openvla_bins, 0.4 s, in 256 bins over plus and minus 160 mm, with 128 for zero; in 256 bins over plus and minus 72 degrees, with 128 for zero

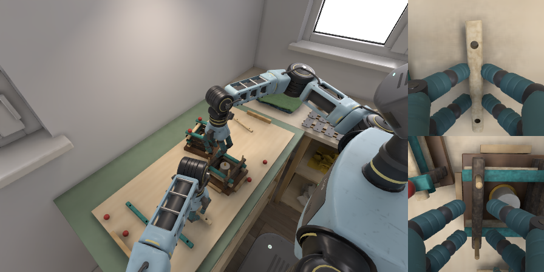R 48 51 750, 1 73 68, 78 42 -46, 20, tips 19 -18 131, 19 18 131, -19 18 131, -19 -18 131. L -28 252 665, 0 73 69, 65 -52 55, 8, tips 19 12 131, 19 -13 131, -19 -11 131, -19 13 131. Base. Camera 681, -1 -73 -69

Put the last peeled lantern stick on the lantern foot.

161 80 171 128 100 103 45 128 128 128 128 128 128 128 128 128 128 128 128 143 80 133 128 128 128 0 128 128 128 128 128 128 128 128 128 128 128 128 128 128 128
